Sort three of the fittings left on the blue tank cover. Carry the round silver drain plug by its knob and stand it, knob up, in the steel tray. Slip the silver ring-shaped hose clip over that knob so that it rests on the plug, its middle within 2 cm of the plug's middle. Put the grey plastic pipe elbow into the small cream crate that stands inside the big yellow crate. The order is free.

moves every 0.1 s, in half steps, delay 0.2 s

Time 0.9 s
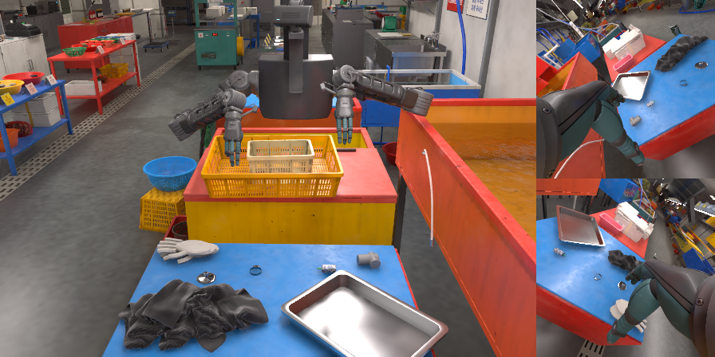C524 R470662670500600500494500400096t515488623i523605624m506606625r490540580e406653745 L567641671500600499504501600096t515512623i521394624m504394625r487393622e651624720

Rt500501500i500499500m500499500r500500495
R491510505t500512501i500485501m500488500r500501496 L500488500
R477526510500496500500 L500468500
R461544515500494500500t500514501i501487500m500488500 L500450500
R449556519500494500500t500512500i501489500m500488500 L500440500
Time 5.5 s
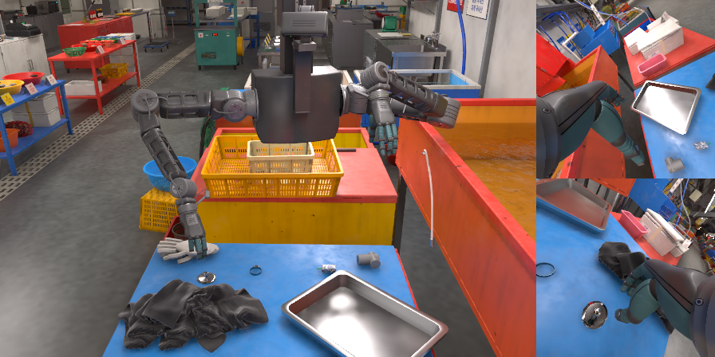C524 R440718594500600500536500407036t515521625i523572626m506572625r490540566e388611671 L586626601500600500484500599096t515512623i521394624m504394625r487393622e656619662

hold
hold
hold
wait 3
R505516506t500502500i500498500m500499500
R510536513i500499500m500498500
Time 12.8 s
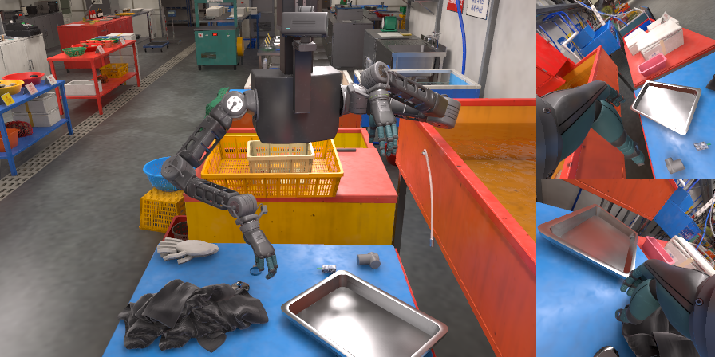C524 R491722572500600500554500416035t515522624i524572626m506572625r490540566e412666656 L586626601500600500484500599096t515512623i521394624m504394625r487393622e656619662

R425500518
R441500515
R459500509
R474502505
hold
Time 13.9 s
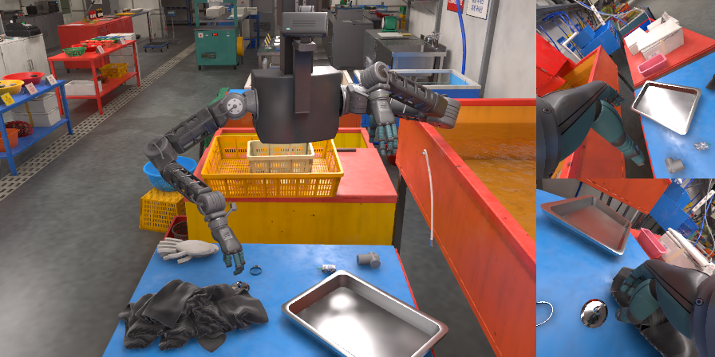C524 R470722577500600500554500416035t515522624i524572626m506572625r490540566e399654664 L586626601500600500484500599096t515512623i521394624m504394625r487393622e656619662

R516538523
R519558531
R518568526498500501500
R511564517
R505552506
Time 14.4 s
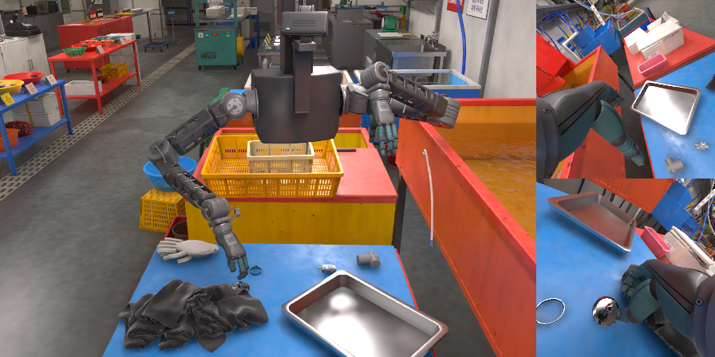C524 R474733583500600500555500416034t515522624i524572626m506571625r490540566e401658666 L586626601500600500484500599096t515512623i521394624m504394625r487393622e656619662

R500536500
R500524500
hold
hold
R500500500
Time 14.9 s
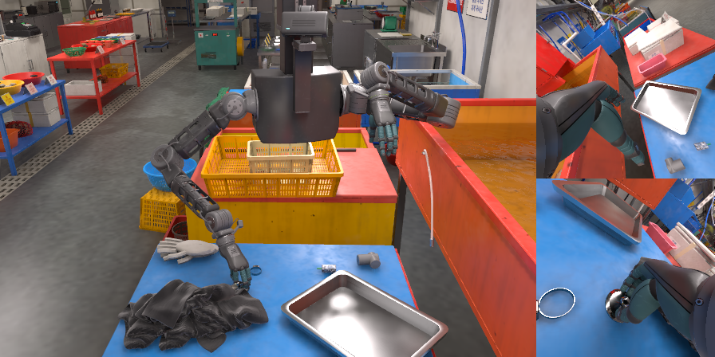C524 R474742584500600499555500416034t515522624i524572626m506571625r490540566e404663667 L586626601500600500484500599096t515512623i521394624m504394625r487393622e656619662

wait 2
R498500497t500505500i500494500m500495500
R496500495
Rt500505500i500494500m500495500
Rt500505500i500494500m500495500
Rt500504500i500494500m500495500
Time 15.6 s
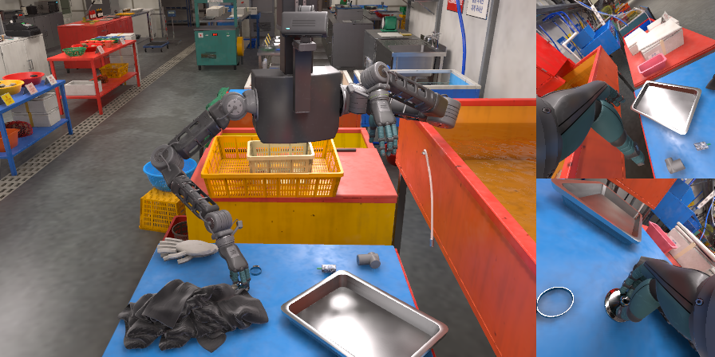C524 R474742583500600499555500416024t515527624i524566626m506567625r490540566e404663667 L586626601500600500484500599096t515512623i521394624m504394625r487393622e656619662

Rt500504500i500494500m500495500
Rt500505500i500494500m500495500
Rt500500499i500498500m500494500
Rt501505498i499497498m500498498
Rt501511496i499495497m500496497r500500497
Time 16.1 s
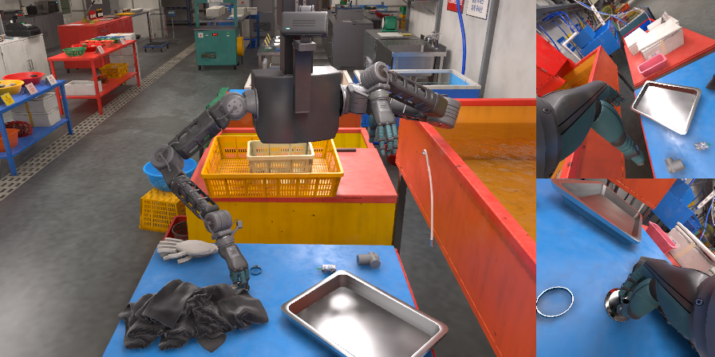C524 R474742583500600499555500416015t515530625i524559626m506560626r490540566e404663667 L586626601500600500484500599096t515512623i521394624m504394625r487393622e656619662

R500496500t501512497i499496498m500498498
R500480500m500497499r500500497
R500462500i499495499r500500497
R503442498m499495498
R512428496r500500497
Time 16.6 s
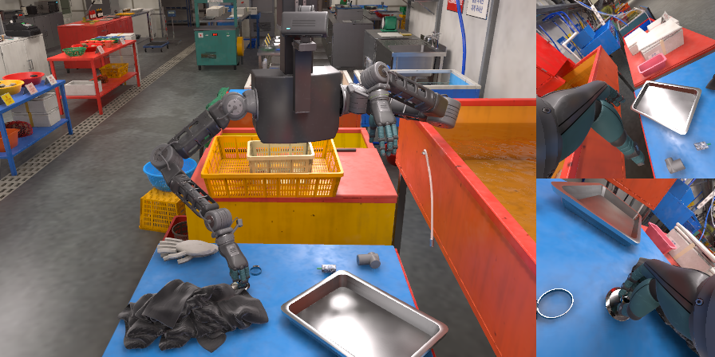C524 R474738583500600499555500416012t515533624i524559625m507561625r490540562e403661667 L586626601500600500484500599096t515512623i521394624m504394625r487393622e656619662

R534424489r500501497
R559428482t500510497
R582450475t500512497i499494498m500494498r500501498
R592474469502500499500t501513496i499493497m500494497r500501498
R601494467
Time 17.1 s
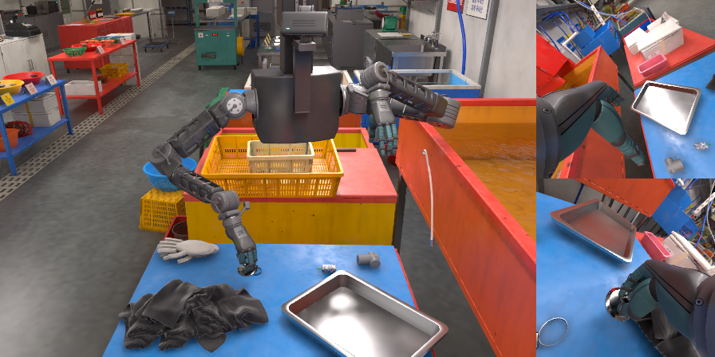C524 R486720579500600499554500416012t515533624i524558625m506560625r490541558e406662661 L586626601500600500484500599096t515512623i521394624m504394625r487393622e656619662

R603500466t501513496i498493498m500493497r500501499
R601504467r500501499
R601504467
R602504469
R601504467
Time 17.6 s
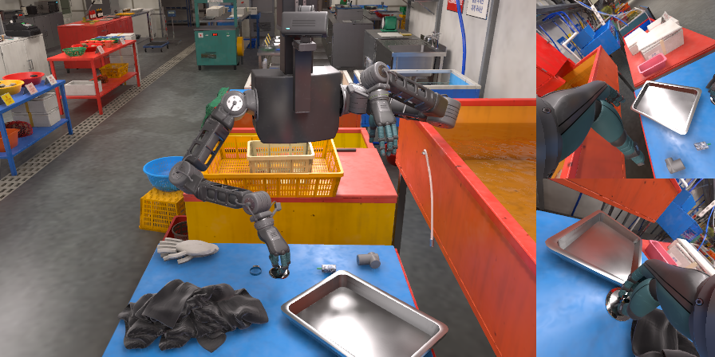C524 R516720570500600500555500416011t515533624i523558625m506560625r490543556e429675648 L586626601500600500484500599096t515512623i521394624m504394625r487393622e656619662

R601504467
R601504467e592500456
R601502467
R598502467502500499500
R590502473
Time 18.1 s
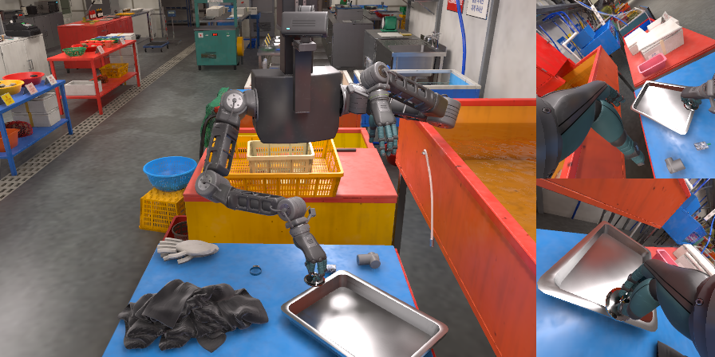C524 R541721562500600500555500416011t515533624i523558625m506560625r490543556e454676636 L586626601500600500484500599096t515512623i521394624m504394625r487393622e656619662

R577502475
R561502481
R545502486
R524500492
hold
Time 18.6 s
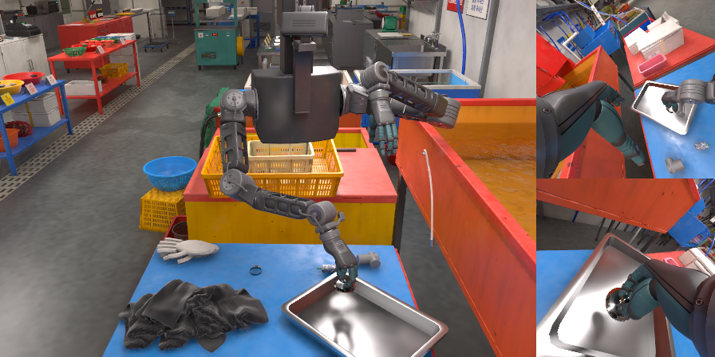C524 R560722556500600501555501416011t515533624i523558625m506560625r490543556e474672631 L586626601500600500484500599096t515512623i521394624m504394625r487393622e656619662

hold
hold
R500520500
R500542500
R501560502
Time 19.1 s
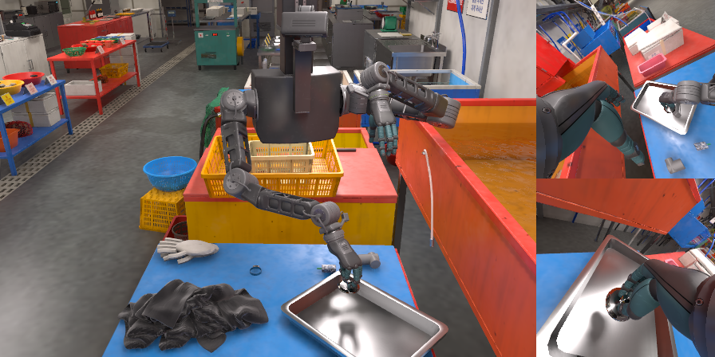C524 R561723555500600500555500416011t515533624i523558625m506560625r490543556e475672631 L586626601500600500484500599096t515512623i521394624m504394625r487393622e656619662

R501568502499502498500
R498562501
R498548501
R499530498498500501500
R502518499t500510497i499495498m500495498
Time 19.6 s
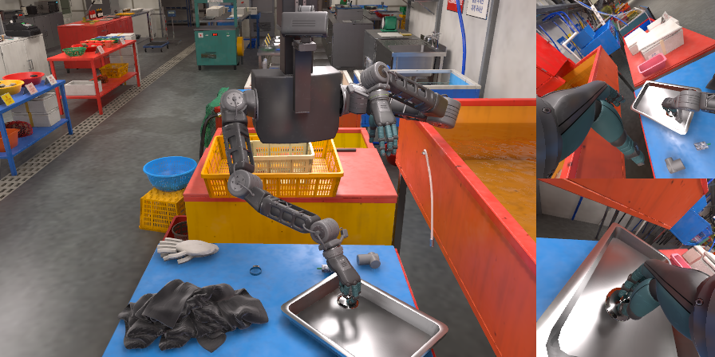C524 R561740556501600500554500416011t515533624i523558625m506560625r490543556e479675634 L586626601500600500484500599096t515512623i521394624m504394625r487393622e656619662

R503510500t500503499i500498499m500498499
Rt500499500i500501500m500501500
Rt500497500i500504500m500503500
Rt500495500i500505500m500505500
Rt501490500i500512500m500509500r500498504
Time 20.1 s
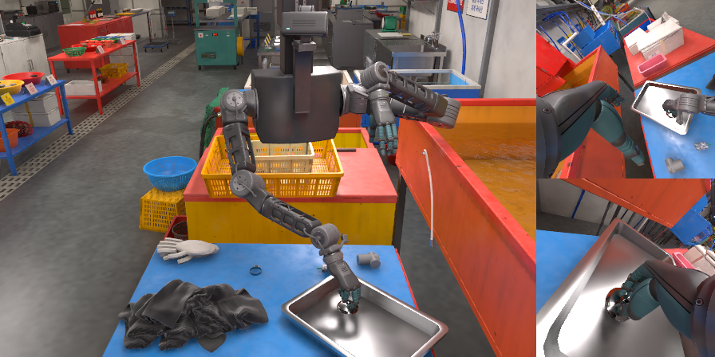C524 R561741556500600500554500416016t514531624i524561625m506562625r490543556e480675634 L586626601500600500484500599096t515512623i521394624m504394625r487393622e656619662

Rt501490500r500499505
Rt500494500i500505500m500504500r500499505
Rt500499500r500499506
R500498500t500500501i500502500m500502500r500499505
R498482501i500502500r500499504
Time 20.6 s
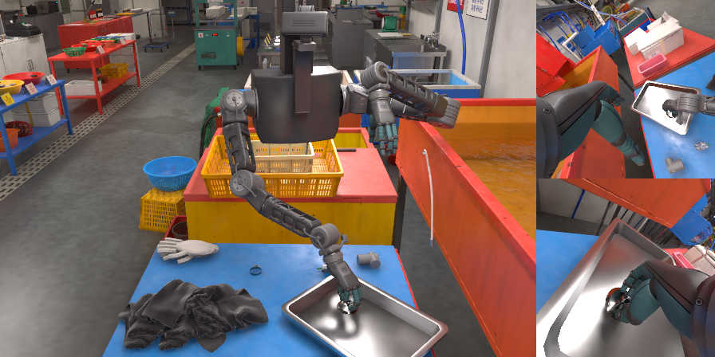C524 R561741556500600500554500416033t515522624i524570625m506570625r490541563e480675634 L586626601500600500484500599096t515512623i521394624m504394625r487393622e656619662

R498462501t500495500i500506500m500507500
R494442502i500505500e471494489
R485428507t500495500i500505500
R460424521500496500500t500494500i500506500m500506500
R440432537500492500500t500495500i500505500
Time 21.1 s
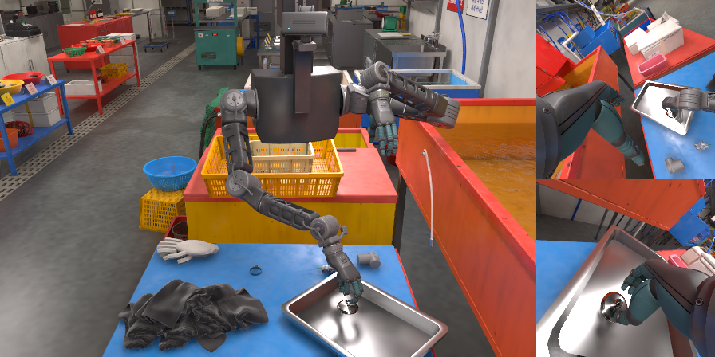C524 R560730556500600499554499416045t515517624i524577625m506577625r490540566e474674633 L586626601500600500484500599096t515512623i521394624m504394625r487393622e656619662

R420458547501490502500t500495500i500505500m500505500
R411480552501488502500
R406496555500486500500
R403502558502486499500
R405504556503486500500
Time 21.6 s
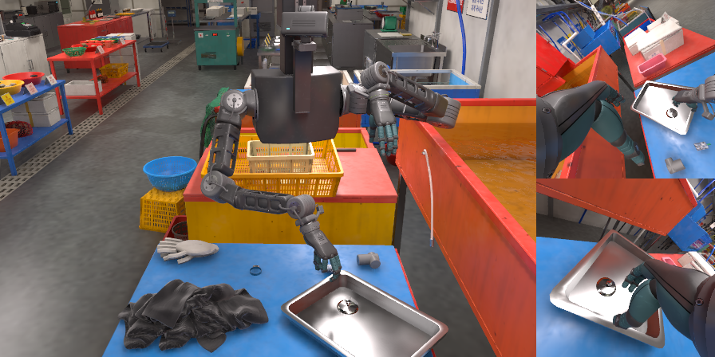C524 R539719569500600499562499421057t515511624i524583625m506583625r490540566e448677639 L586626601500600500484500599096t515512623i521394624m504394625r487393622e656619662

R406504555501486502500e396476543
R406504555500486500500
R405504556500484500500
R406504555501484502500
R408504554501486502500
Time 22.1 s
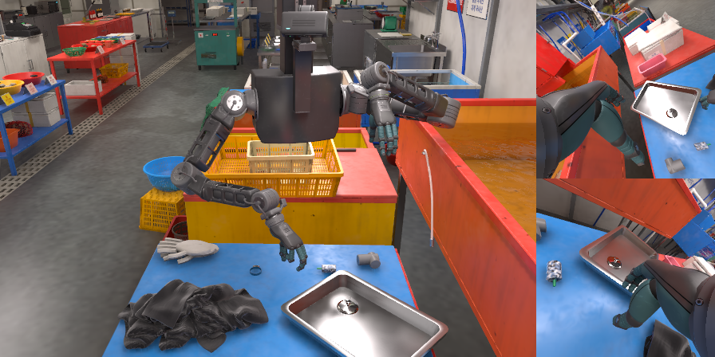C524 R513720584500600499572499430057t515511624i524583625m506583625r490540566e420671652 L586626601500600500484500599096t515512623i521394624m504394625r487393622e656619662

R412504550502486499500
R418504548502486499500
R432502540501486502500
R448502530501488502500
R465502520500490500500
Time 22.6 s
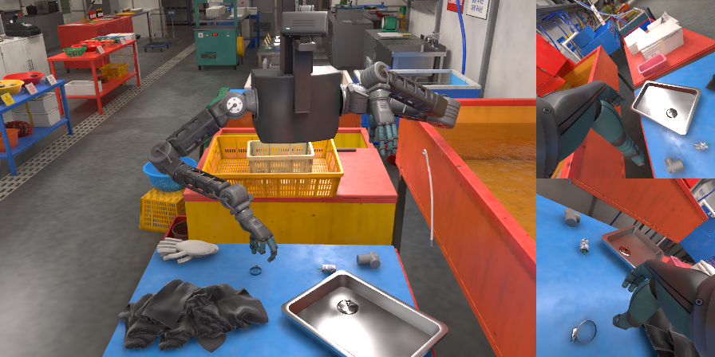C524 R490721597500600500581500441057t515511624i524583625m506583625r490540566e400654664 L586626601500600500484500599096t515512623i521394624m504394625r487393622e656619662

R477502513500492500500
R489502509
R497500502
hold
hold
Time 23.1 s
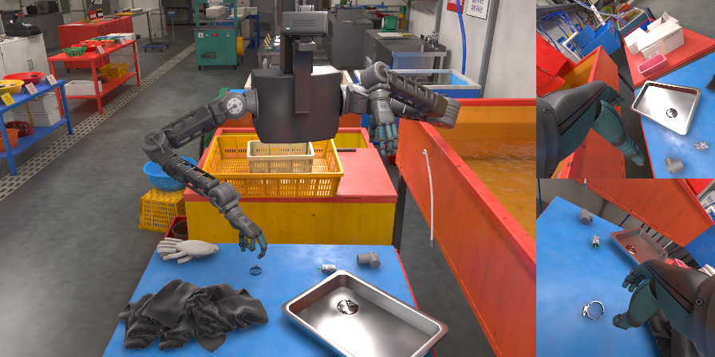C524 R484721600500600500584500445057t515511624i524583625m506583625r490540566e396647666 L586626601500600500484500599096t515512623i521394624m504394625r487393622e656619662

hold
R503516510t500502500i500499500
R508534519i500498500m500498500
R511548527t500501500
R509556528
R507562522
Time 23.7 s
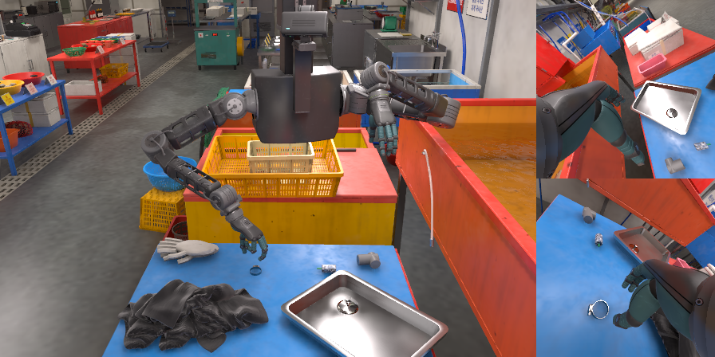C524 R486729605500600500584500445054t515512624i524581625m506581625r490540566e397650667 L586626601500600500484500599096t515512623i521394624m504394625r487393622e656619662

R504562515
R502552506
R501542502t500505500i500495500m500495500
R500530500
R500518500502500499500i500495500m500495500
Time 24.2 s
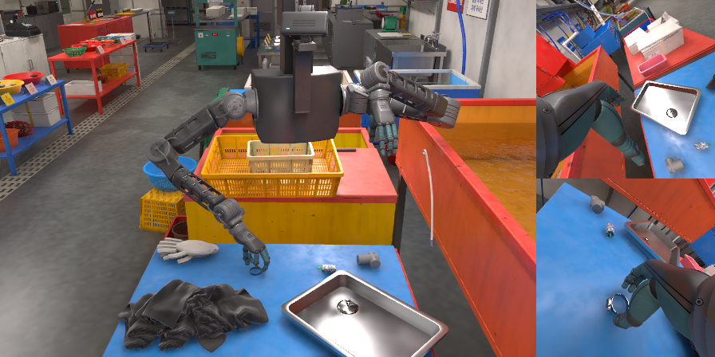C524 R487742607500600500584500446052t515513624i524580625m506580625r490540566e400658669 L586626601500600500484500599096t515512623i521394624m504394625r487393622e656619662

Rt500504500i500495500m500495500
R499504498t500504500i500495500m500495500
Rt500504500i500495500m500495500
Rt499505500i500495500m500495500
Ri500495500m500495500
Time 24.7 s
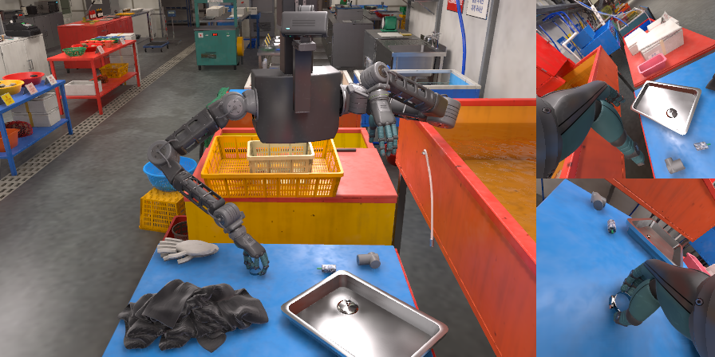C524 R487744607500600501584500446040t516516625i524572625m506572625r490540566e401659669 L586626601500600500484500599096t515512623i521394624m504394625r487393622e656619662

Rt499506500i500495500m500498500
Rt499501500i500497500m500501500
R498504501t500508499m500497499
R498502501t500514498i499496499m500494498r500500497
R498486501t501520496i499493498m500492497
R501466502t501518496r500500497
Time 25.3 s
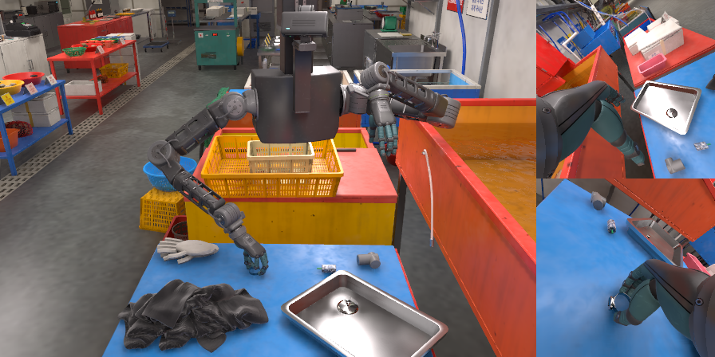C524 R487744607500600501584500446036t516518625i524568626m506569625r490540565e401659669 L586626601500600500484500599096t515512623i521394624m504394625r487393622e656619662

R502444499t501518496i499491497m500490497r500500497
R506428495
R519420482r500500497
R537420469
R557440453i498492498r500501497
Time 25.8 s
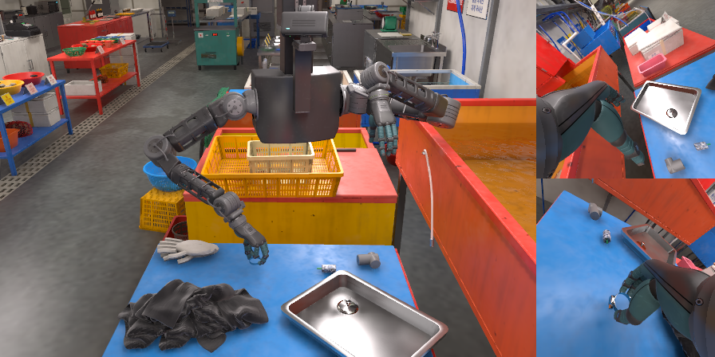C524 R488729606500600501584500445034t516519624i524567625m506569625r490540560e398653667 L586626601500600500484500599096t515512623i521394624m504394625r487393622e656619662

R569464442
R577484435
R580496433t500513498i499494499m500493498r500501498
R580504433
R577504433t500515498m500492498r500501499
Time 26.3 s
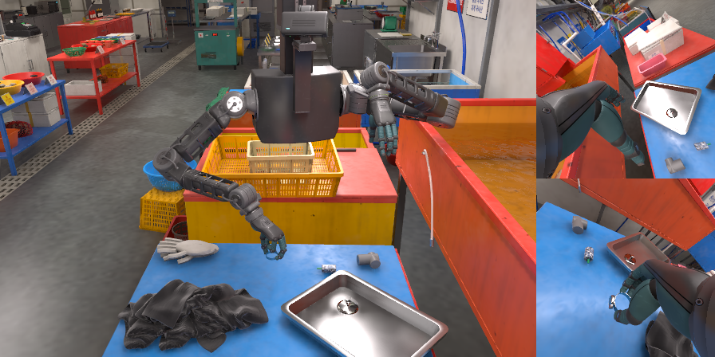C524 R507720590500600501584500445034t516519624i524567625m506569625r490541557e413666654 L586626601500600500484500599096t515512623i521394624m504394625r487393622e656619662

R577504433t500517497i499492498m500491497r500501499
R578502434t500518496
R580502433m500490497
R578504434
R577504433
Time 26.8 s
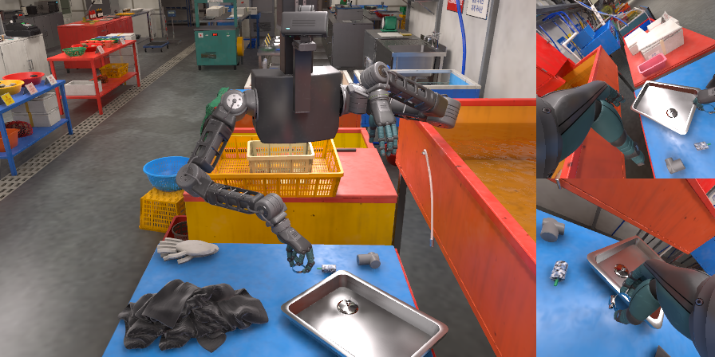C524 R529721572500600501584500446034t516519624i524567625m506569626r490543555e437673639 L586626601500600500484500599096t515512623i521394624m504394625r487393622e656619662

R577502433497500500500
R575502437
R567502443
R554502453
R545502463
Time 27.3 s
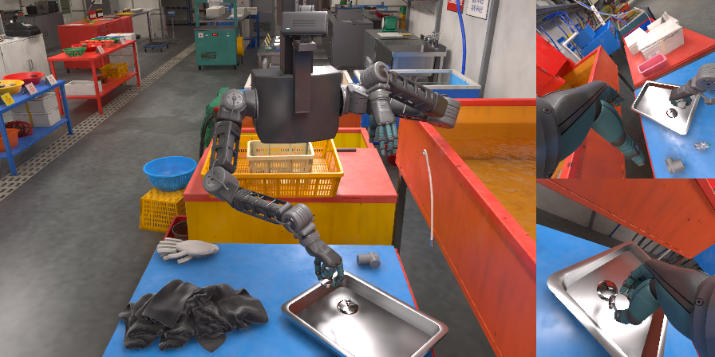C524 R549722555500600500584500446034t516519624i524567625m506569626r490543555e462669628 L586626601500600500484500599096t515512623i521394624m504394625r487393622e656619662

R530502474
R521502484t501515497i499493498m500491497
R508500491t500513498i499494499m500492498
hold
hold
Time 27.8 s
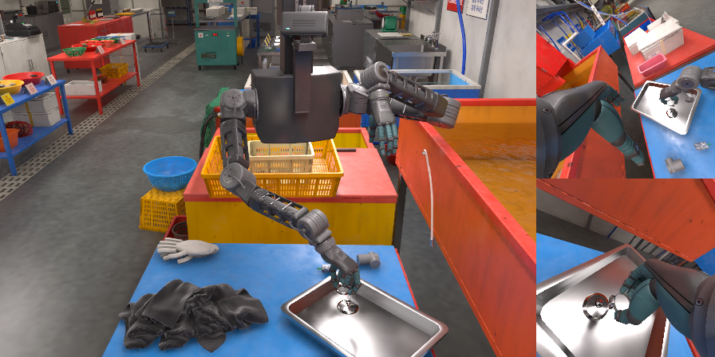C524 R557722549500600500584500446034t516519624i524567625m506569626r490543555e474665625 L586626601500600500484500599096t515512623i521394624m504394625r487393622e656619662

hold
hold
R509510511
R516522521
R524536527
R522546526
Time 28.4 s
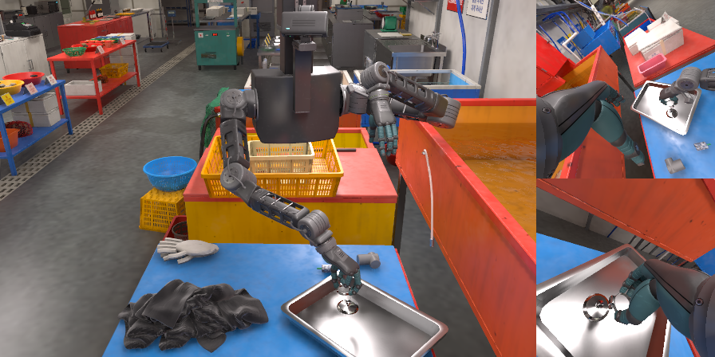C524 R559725552500600500584500446034t516518625i524567626m506569626r490543555e474666626 L586626601500600500484500599096t515512623i521394624m504394625r487393622e656619662

R515554519
R507554509
R502548503
R501540502502500499500
R500526500
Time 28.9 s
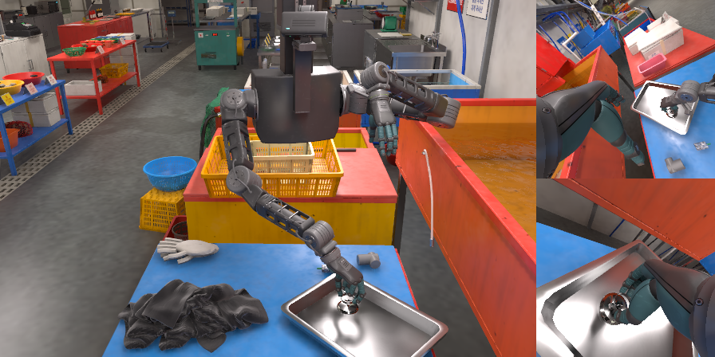C524 R562738555500600500584500446034t516518625i524567626m506569626r490543555e479669629 L586626601500600500484500599096t515512623i521394624m504394625r487393622e656619662

R499514498t500510499i500496499m500494498
R499506498t500503500i500499500m500498500
Rt500499500i500501500m500501500
R498504501t500497500i500504500m500504500
Rt500495500i500505500m500506500
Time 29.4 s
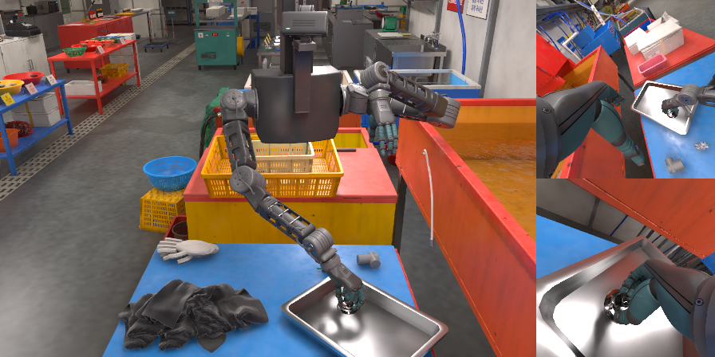C524 R562741555501600500584500446036t516517625i524567626m506569626r490543555e481669630 L586626601500600500484500599096t515512623i521394624m504394625r487393622e656619662

Rt499490499i500514499m500514499r500498505
Rt499490499i500511499m500513499r500499505
Rt499491499i500506499m500510499r500499505
Rt500499500i500501500m500501500r500499506
R500496500t500499500i500505500m500502500
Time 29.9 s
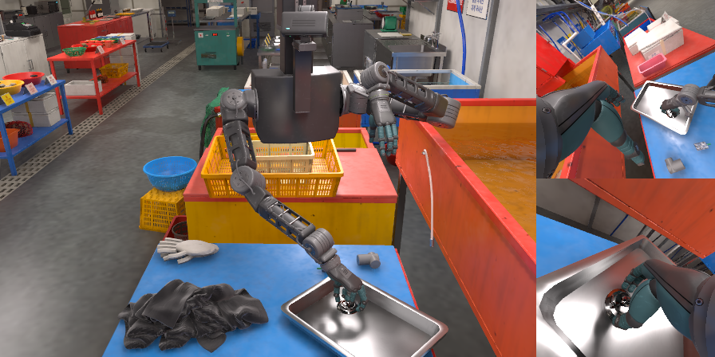C524 R562742555500600500584500446061t515507624i524581625m507584625r490541561e481670630 L586626601500600500484500599096t515512623i521394624m504394625r487393622e656619662

R500482500t500501501r500499504
R500464500t500497500i500508500m500506500
R501442502t500491500i500511500m500510500r500500501e470492488
R506428508t500496500i500505500m500505500
R515422526500494500500t500488500i499509501m500512500
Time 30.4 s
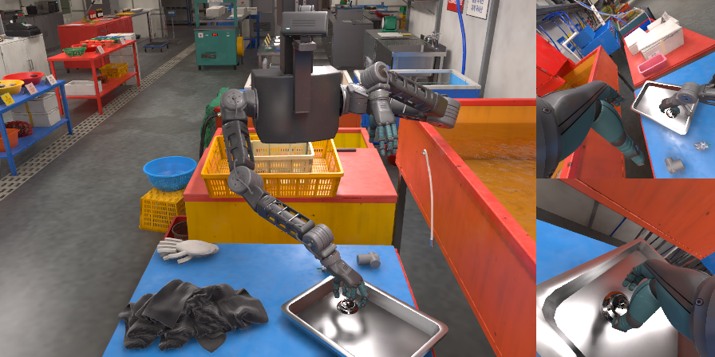C524 R562735555500600500584500446071t515504624i524590625m507590625r490540566e477669629 L586626601500600500484500599096t515512623i521394624m504394625r487393622e656619662

R527422548501486502500
R540442568501478502500i500507500
R550466580500474500500
R552488589500470500500
R553498591500470500500
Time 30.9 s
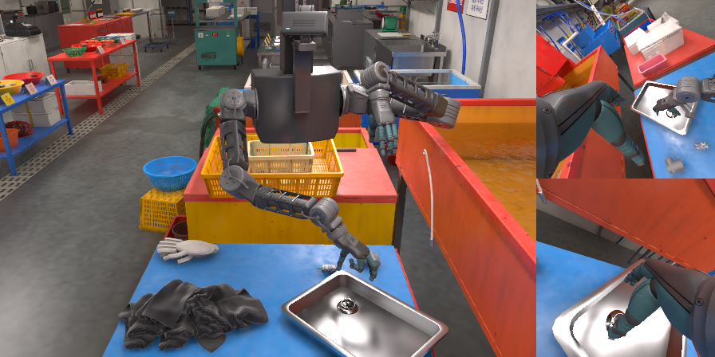C524 R570718569500600500591500458094t515492624i524601626m507602625r490540566e473669628 L586626601500600500484500599096t515512623i521394624m504394625r487393622e656619662

R553500591502470499500
R553500591502468499500
R551500585500468500500
R547500580500470500500
R539500566500470500500
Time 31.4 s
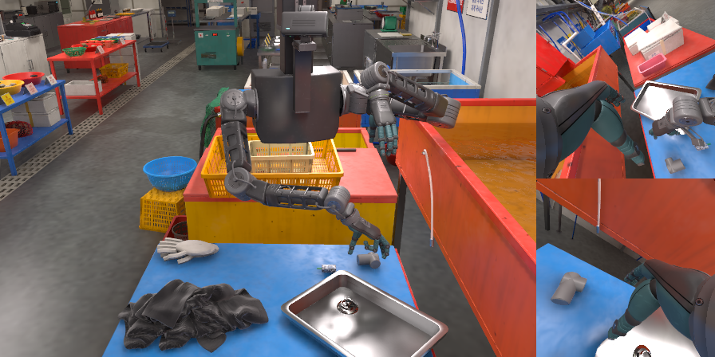C524 R585717596500600500599500489095t515492624i524601626m507602625r490540566e477672631 L586626601500600500484500599096t515512623i521394624m504394625r487393622e656619662

R530500552500472500500
R521500534500478500500
R514500522500484500500
R505500509500490500500
hold
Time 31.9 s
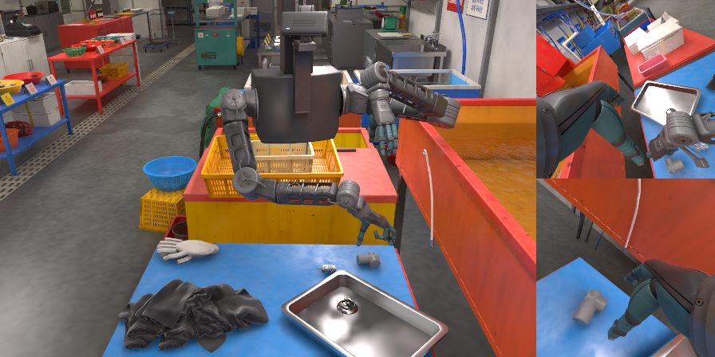C524 R591717607500600499600500509095t515492624i524601626m507602625r490540566e483672632 L586626601500600500484500599096t515512623i521394624m504394625r487393622e656619662

R500500500
hold
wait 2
R497514515t500501500i500499500m500499500
R492528532503502500500t500507501i500498500m500497500r500500499e485514509
R489544544t500501500m500498500r500501500
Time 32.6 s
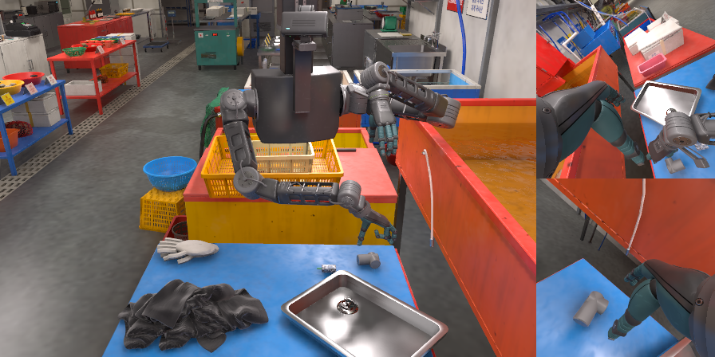C524 R591718608500600499599500511094t515492624i524601626m507602625r490540566e483672633 L586626601500600500484500599096t515512623i521394624m504394625r487393622e656619662

R487554545500502500500r500500501
R493564536500502500500r500500501
R496568521t500499500
R499562506500502500500
R500550500t500506500i500496500m500494500
